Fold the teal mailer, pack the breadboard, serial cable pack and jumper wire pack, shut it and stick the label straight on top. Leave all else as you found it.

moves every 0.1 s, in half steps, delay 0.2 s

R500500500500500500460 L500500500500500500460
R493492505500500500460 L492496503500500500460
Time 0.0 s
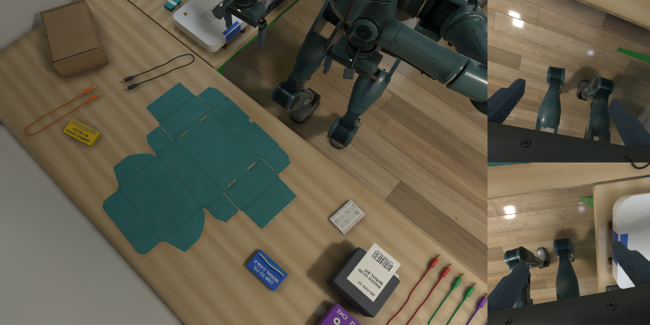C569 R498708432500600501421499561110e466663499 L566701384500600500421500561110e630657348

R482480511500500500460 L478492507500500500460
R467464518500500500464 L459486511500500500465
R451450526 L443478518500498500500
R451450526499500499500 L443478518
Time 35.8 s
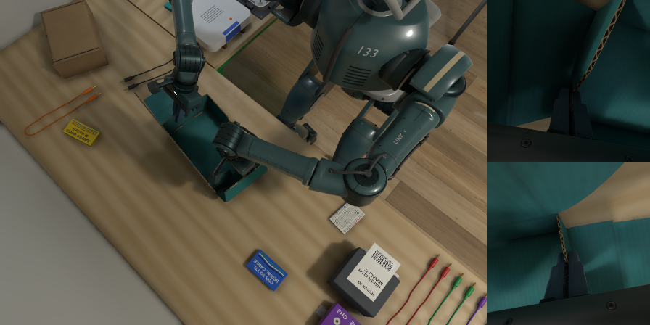C569 R447728373471592474433500574003e456674461 L493732336508599508433500574003e559676305

R499516497497498501506 L494510501497498501506
R498518496494498506500 L494512498
R495518497489500512500 L492512497
R495516497484500516500 L492512494
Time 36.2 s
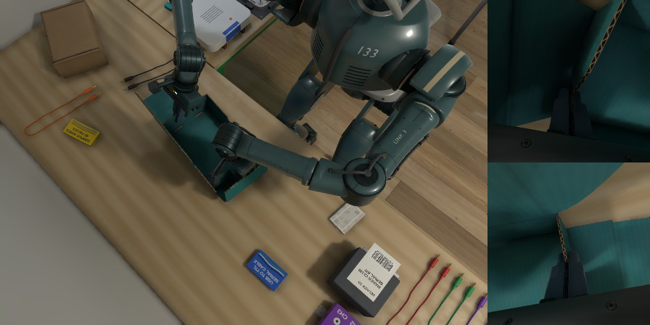C569 R447728372470591473433500574003e456674462 L493733336508599508433500574003e558676305

R493518496482500519500 L492512494
R493518496482500519500 L492512494
R495526497482500519500
R497530498484500516500
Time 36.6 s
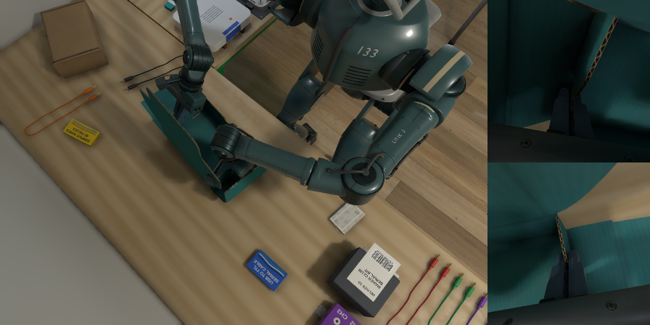C569 R447730372459583463433500574003e457676466 L492733335508599508433500574003e558676305

R497530498491500510500
R497530501494498506500
R497530501494498506500
R500530500494500506500
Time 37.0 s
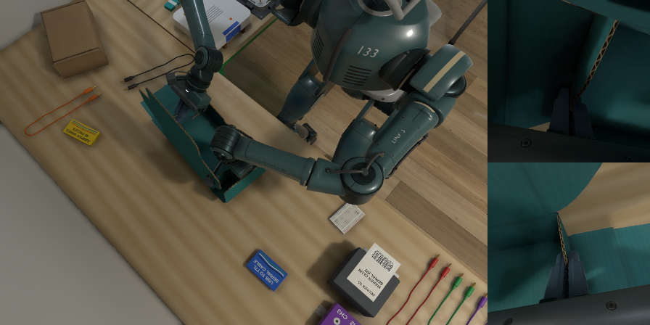C569 R446730371448571453433500574003e458679469 L492734334508599508433500574003e557676306

R500530500494500506500
R500528500494500506500
hold
hold
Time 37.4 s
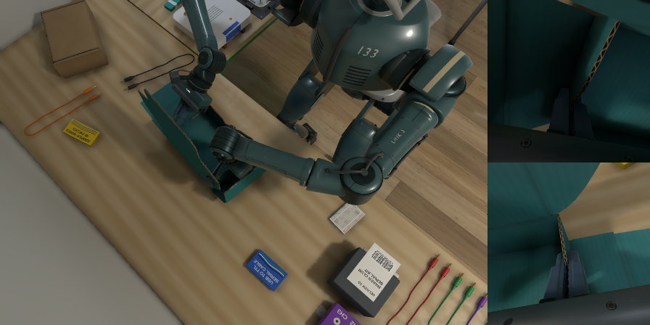C569 R446730370444565449433500574003e459681470 L492734334508599508432500574003e557677306

hold
L498500499499500502521
L498494499499500502527
L497476498494502506500
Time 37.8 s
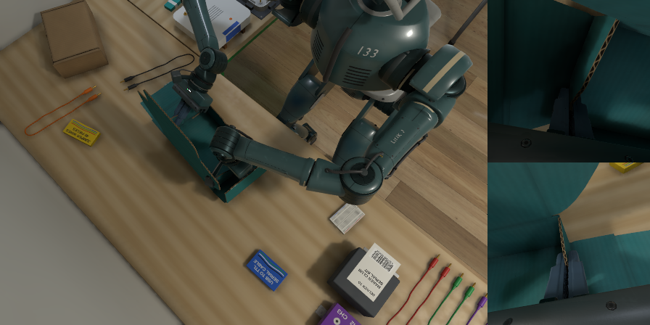C569 R445730370443563448433500574003e459681470 L492734334508599508433500574003e558677306

L495456497492504509500
L494428494488504514500
L494408491484504516500
L498402489485504514500
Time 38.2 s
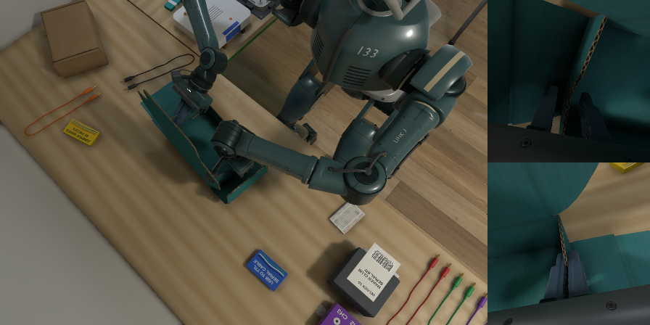C569 R445730370443563448433500574003e459681470 L491727334503600503434500575030e559671304

L503408485492502512510
L521432466496502509500
L538458444500502507529
L551482428501500506500e575492454
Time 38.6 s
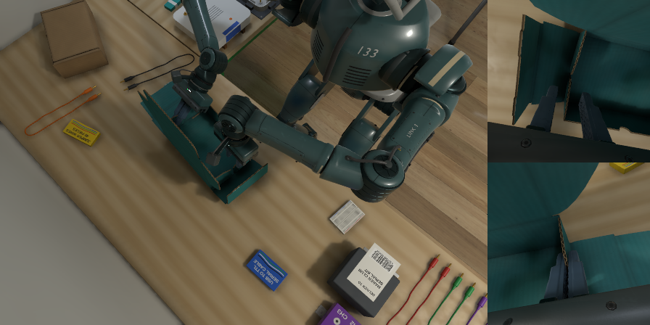C569 R445730370443563448433500574003e459681470 L492706331492600494436499577036e565660302

L558500421502500504500
L557512423502500504500
L551522431502500504510
L535540451
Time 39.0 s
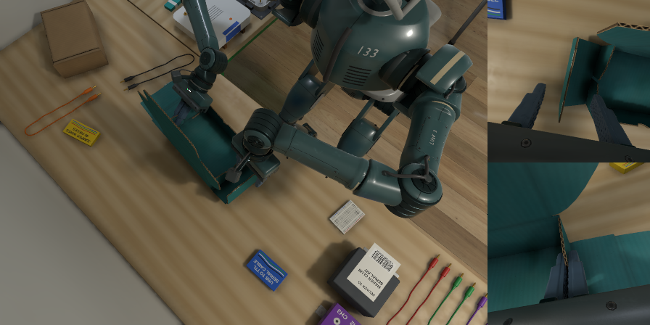C569 R445730370443563448433500574003e459681470 L503703317487599495436496577060e578660294

L517554471503500502500
L505552486503502502500
L500540493
L498522499502500501500
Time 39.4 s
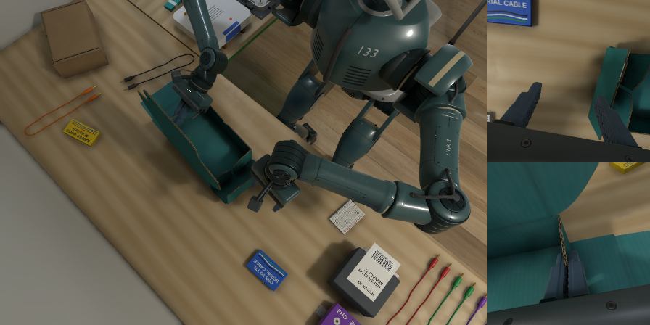C569 R445730370443563448433500574003e459681470 L511712306484599497437492577070e591667288

hold
hold
hold
hold
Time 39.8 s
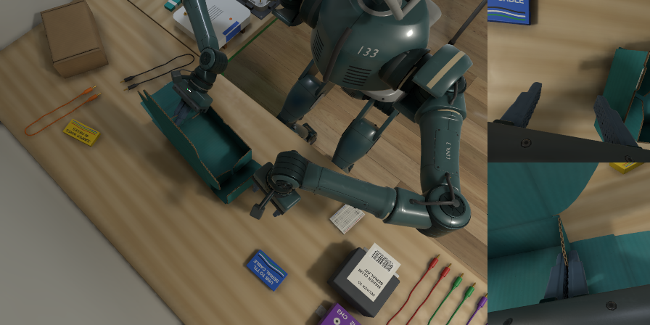C569 R445730370443563448433500574003e459681470 L511716306483599498437491577070e592669287

hold
L496502499
hold
L497502498
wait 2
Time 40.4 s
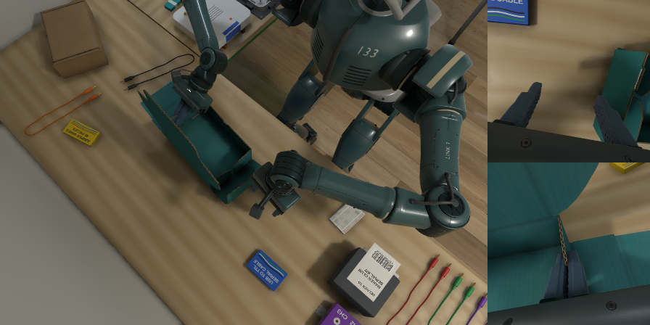C569 R445730370443563448433500574003e459681470 L511716306483599498437491577070e592669287

L491502510
L481504521503500502500
L468504534507500504500
L461504544510502507503
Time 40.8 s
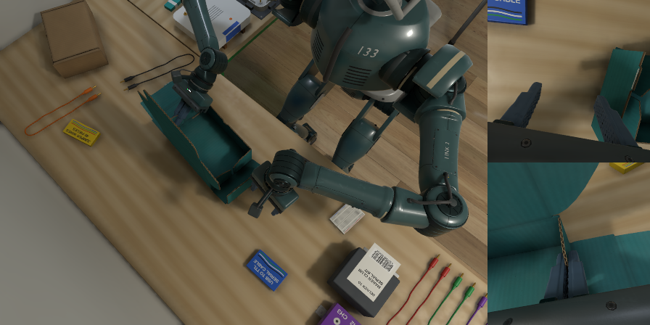C569 R445730370443563448433500574003e459681470 L509716308483598499437490577070e590669288

L458504549510502509500
L455502549512502511505
L456502547513504513500
L456504543512504515500e481512507
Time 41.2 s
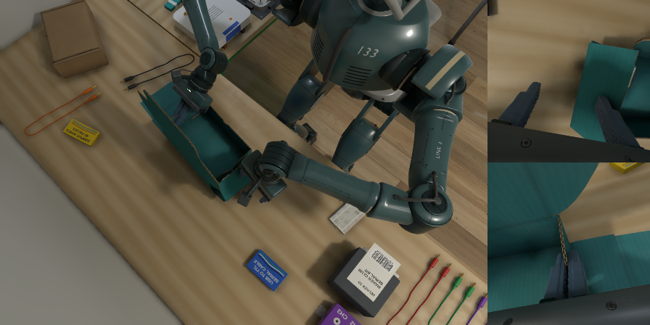C569 R445730370443563448433500574003e459681470 L500716318476597507439480577075e583671290

L459510540510502514500e480506508
Re499502497 L461512536507502512497e482510509
L463512533500502510500
L466510533497500508491
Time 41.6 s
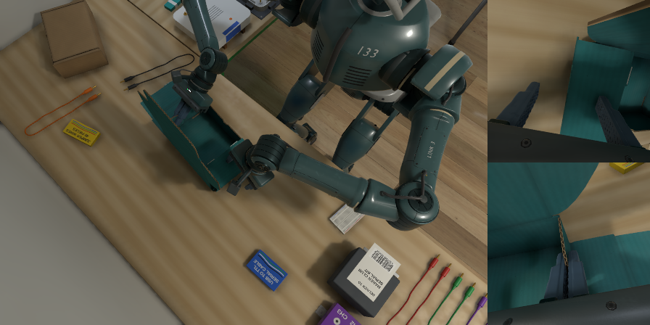C569 R445730370443563448433500574003e459681470 L493717326467594514443469576075e580673291

L470510533
L474508531494500501494
L481512521489498498500
L486516510485496497492
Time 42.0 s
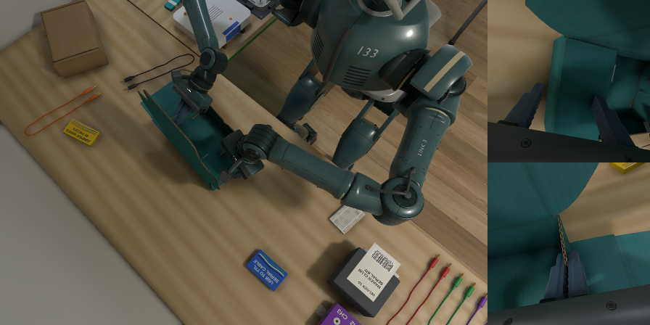C569 R445730370443563448433500574003e459681470 L486719333463592512445467577061e574674294

L489524498479494495500
L490528493473494494493
R502530504 L491534489470492494500
L490536490472492495494
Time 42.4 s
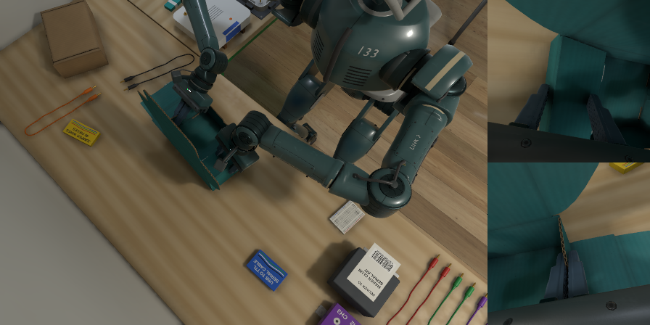C569 R445730370442563448433500574003e459681470 L484722334466594498441480578048e568672298

L492538487477494499500
L493536488482496502492
L497534486488498504500
L499530487491500506490
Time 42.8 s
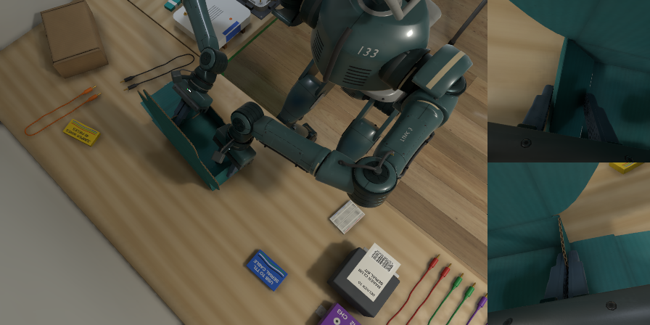C569 R445730370442563448433500574003e459681470 L483729331469592475436499577034e561670303

L503524485495500504490
L505520486499500502490
L505516486500500500490
L502512489500500500490
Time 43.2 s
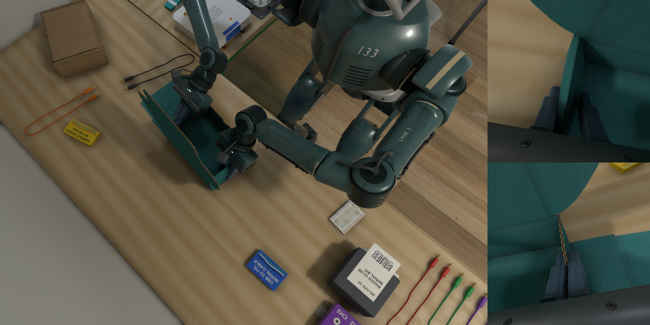C569 R445730370443563448433500574003e459681470 L483732330465589471436500577021e562671302

L501510491500500500491
L500508493501500498493
L499508494499500497494
L496506495498500499495
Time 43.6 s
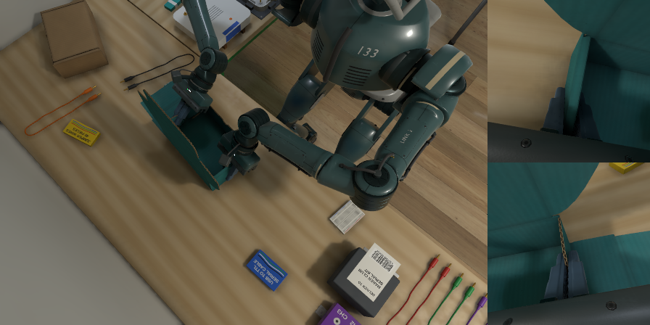C569 R445730370442563448433500574003e459681470 L484733329464589471436499577011e563671302

L496506495500500500495
L498506496500500500495
hold
hold
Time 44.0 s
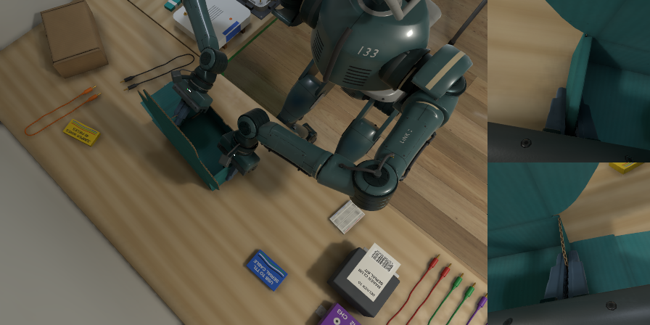C569 R445730370442563448433500574003e459681470 L484733328465589470436500576009e563671302

L497508498500500500506
L495512497499500502500
L495516497497502505500
L495522497496502507506
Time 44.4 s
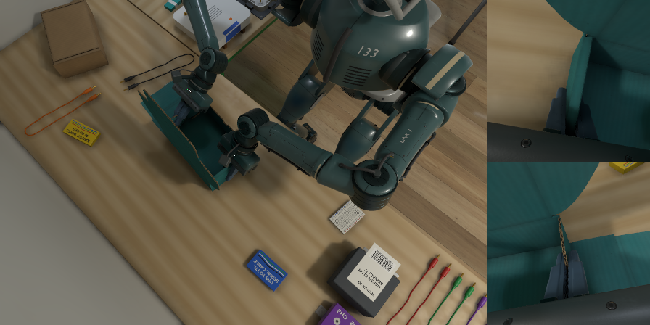C569 R445730370442563448433500574003e459681470 L484733328465589470435500576009e562671302

L495528497496500507500
L495532497497500505506
L495536497497502505500
L495538497496502507500
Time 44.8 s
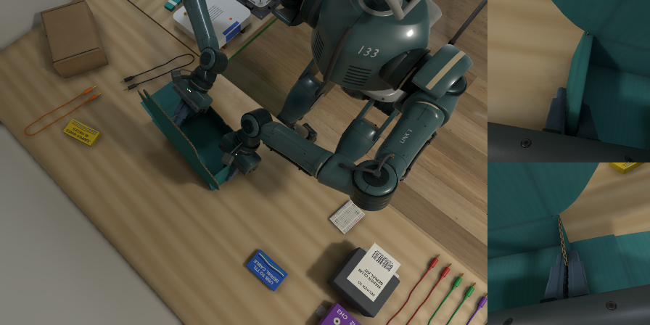C569 R445730370442563448433500574003e459681470 L484734328461586466435500576009e562672302

L495540497496502507500
L495542497496502507500
hold
hold
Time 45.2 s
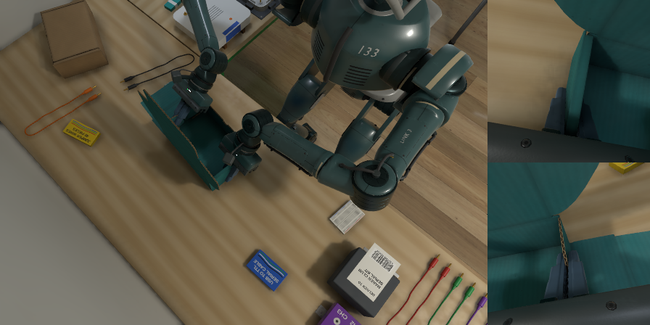C569 R445730370442563448433500574003e459681470 L483734328459585465435500576010e563672301

R502528504502500497522 L497536498495502504492
R506526506502500497525 L497532498
R509516511 L497524498498502503500
R515504517 L498516499499500502500
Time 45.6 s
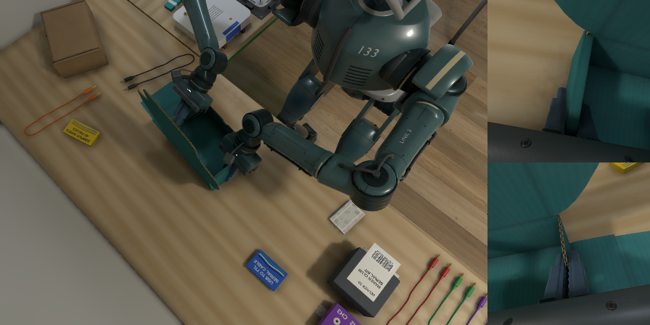C569 R446730370443563447433500574012e459681470 L483734328459585465435500576009e563672301

R521482519506502494500 L498510499
R525460520508502491500 L499506497500494500500
R521448519512506486500
R515448517517508478500
